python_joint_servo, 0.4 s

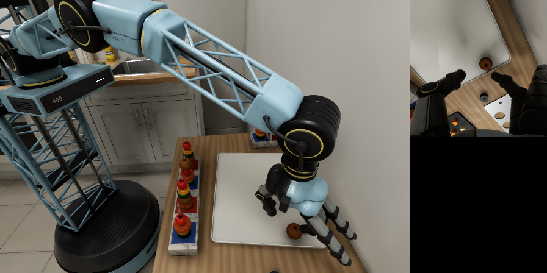R joints 15 73 9 44 -2 64 7, 967 -158 80, 2 11 -99, 95 -31 -2, 56, tips 0 -41 176, 30 122 159, 0 39 178, -30 124 157. Torso joints 579. Camera 922 -511 546, -33 76 -56, 93 35 -7
arm.servo_j([0.262, 1.280, 0.157, 0.760, -0.042, 1.114, 0.116])
arm.gripper.move(0.056)
arm.move_thumb(0.000, -0.041, 0.176)
arm.move_index(0.030, 0.122, 0.159)
arm.move_middle(0.000, 0.039, 0.178)
arm.move_ring(-0.030, 0.124, 0.157)
torso.move(0.579)

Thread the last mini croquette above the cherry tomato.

arm.servo_j([0.237, 1.363, 0.147, 0.614, -0.026, 1.154, 0.185])
arm.gripper.move(0.057)
arm.move_index(0.030, 0.125, 0.156)
arm.move_middle(0.000, 0.038, 0.178)
arm.move_ring(-0.030, 0.124, 0.156)
